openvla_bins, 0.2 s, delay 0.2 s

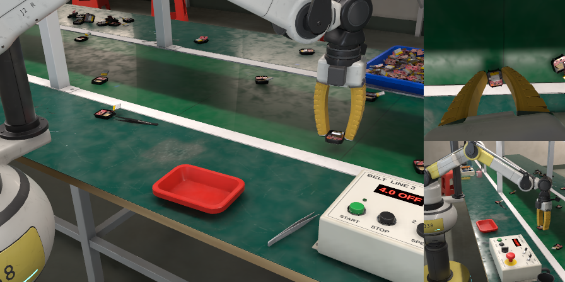R 262 -14 1074, 4 89 45, 89 17 -42, 35. Camera 1282, -4 -89 -46

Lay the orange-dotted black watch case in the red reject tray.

98 129 109 127 131 129 73
